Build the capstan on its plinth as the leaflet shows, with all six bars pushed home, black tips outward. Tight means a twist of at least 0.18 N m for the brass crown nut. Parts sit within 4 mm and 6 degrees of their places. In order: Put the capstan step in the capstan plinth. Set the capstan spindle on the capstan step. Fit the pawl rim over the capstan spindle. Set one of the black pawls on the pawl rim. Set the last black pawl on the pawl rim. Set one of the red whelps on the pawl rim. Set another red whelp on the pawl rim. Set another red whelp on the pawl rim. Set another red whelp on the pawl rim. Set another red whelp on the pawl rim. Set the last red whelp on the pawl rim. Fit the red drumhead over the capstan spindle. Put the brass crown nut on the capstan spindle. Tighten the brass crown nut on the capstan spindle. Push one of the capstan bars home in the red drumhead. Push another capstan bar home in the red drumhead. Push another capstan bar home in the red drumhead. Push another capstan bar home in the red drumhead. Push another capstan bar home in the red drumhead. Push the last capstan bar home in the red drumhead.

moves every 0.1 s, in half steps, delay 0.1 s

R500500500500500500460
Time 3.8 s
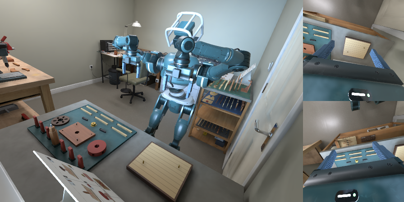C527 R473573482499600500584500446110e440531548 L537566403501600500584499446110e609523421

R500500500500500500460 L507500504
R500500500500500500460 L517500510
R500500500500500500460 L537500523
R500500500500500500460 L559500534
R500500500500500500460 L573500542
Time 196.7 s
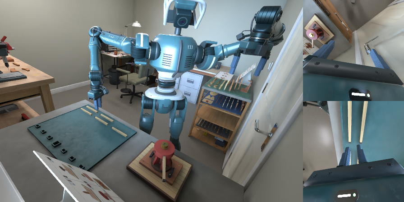C527 R421627454501600499460500408021e416517508 L606534399501600501599499512110e658493452

R444534557500530500500e511504521
R467528534502518501500
R487516513
hold
R500500500
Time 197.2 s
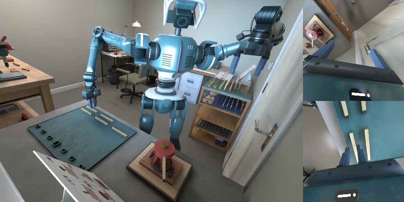C527 R411634465501600500443500418021e417518510 L606534399501600501599499512110e658493452

hold
R500502500
R496510500
R494520499
R496524500
R499524497
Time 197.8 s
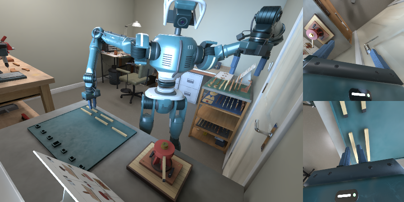C527 R410637465501600500443500418021e416520508 L606534399501600501599499512110e658493452

R500514500
hold
R500500500
R500500500500500500479
hold
hold
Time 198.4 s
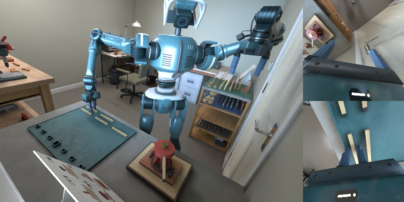C527 R410639465501600500443500418016e415521507 L606534399501600501599499512110e658493452

hold
hold
hold
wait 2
R506484494
R514464485e509484515
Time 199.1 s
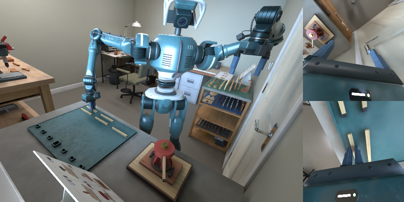C527 R411638464501600500443500418009e415521507 L606534399501600501599499512110e658493452

R540448461e509488512
R566444435e500498500
R585448416
R594456408
R598464405
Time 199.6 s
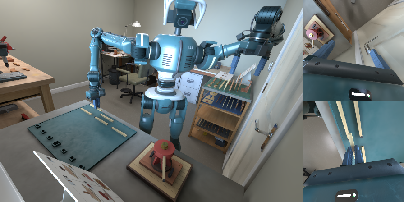C527 R428625447500600500443500418009e414521504 L606534399501600501599499512110e658493452

R598466405e465538412
R599470404e467542390
R598472403e474538367
R599476404
R599476404
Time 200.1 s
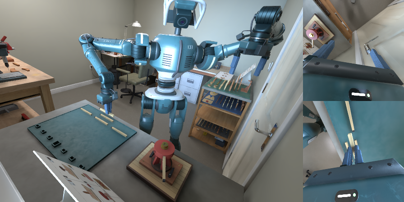C527 R454616422500600500443500418009e407530473 L606534399501600501599499512110e658493452

R599478404
R599478404500500500500
R600480402e553502349
R600480402e567494361
R599482401
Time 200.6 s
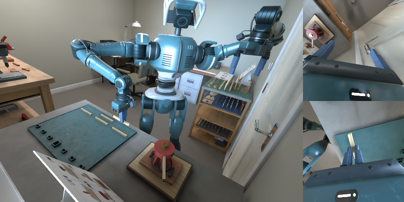C527 R480611397500600500443500418009e418532433 L606534399501600501599499512110e658493452

R600484402
R597492404
R590498412500500500500
R566506435
R541512460
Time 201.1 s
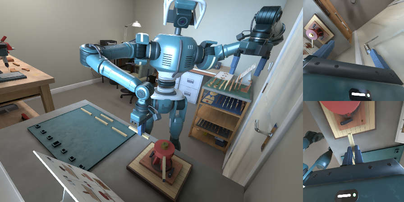C527 R504608374499600501443500418009e441534409 L606534399501600501599499512110e658493452

R516512482
R503506495
hold
hold
R500500500500500500509
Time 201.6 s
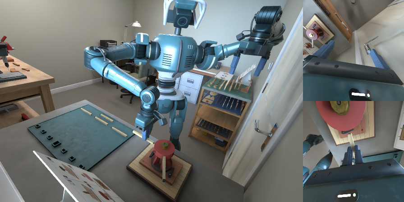C527 R506610372500600500443500418009e443535408 L606534399501600501599499512110e658493452

R501500498
R504498498499500502500
R505498496
R509498494499498502500
R509498494
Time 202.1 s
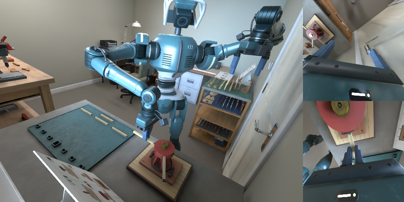C527 R507610371499600500443499418009e444534407 L606534399501600501599499512110e658493452

R510498495
R509500494
R509500494
R509500494
R510500492
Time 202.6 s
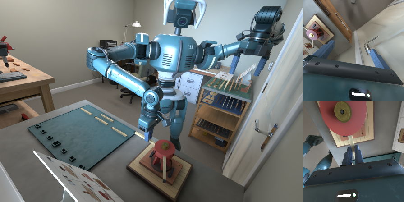C527 R510609370499600499444499417009e447535405 L606534399501600501599499512110e658493452

R510500492
R510500492
R509500494
R509500494
R509500494
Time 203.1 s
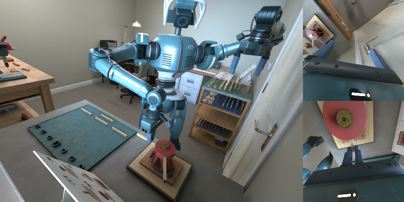C527 R512609368499600500444499417009e449535404 L606534399501600501599499512110e658493452

R510500492502500501500
R510502492
R499502502498500499500
R498502503497500498509
hold
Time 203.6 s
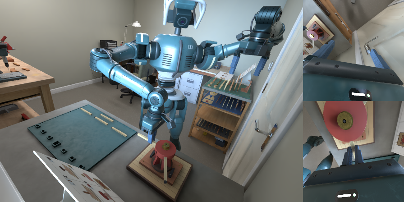C527 R513609368498600500444499417010e450535404 L606534399501600501599499512110e658493452

hold
hold
hold
R495500504
R491498506
hold
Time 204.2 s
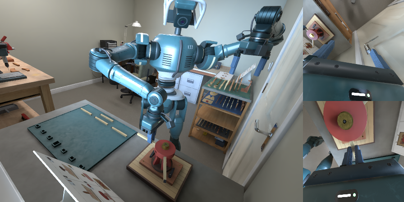C527 R512609368499600499444499417010e449535404 L606534399501600501599499512110e658493452

hold
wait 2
R501500498
R504500498
R505500496
R506500494502500501500
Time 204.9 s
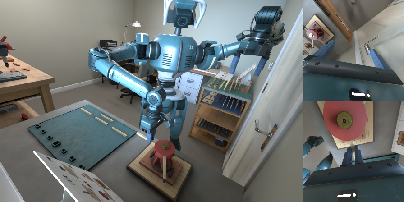C527 R512609368499600499444499417010e449535404 L606534399501600501599499512110e658493452

R507500493
R509500494502500501500
R509500494502500501500
R509498494
R506498494502500501500
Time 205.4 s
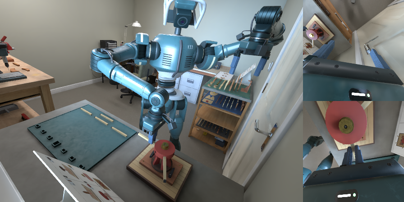C527 R514609367498600501444500417010e453535402 L606534399501600501599499512110e658493452

R505500496
R504500498
R501500498
hold
hold
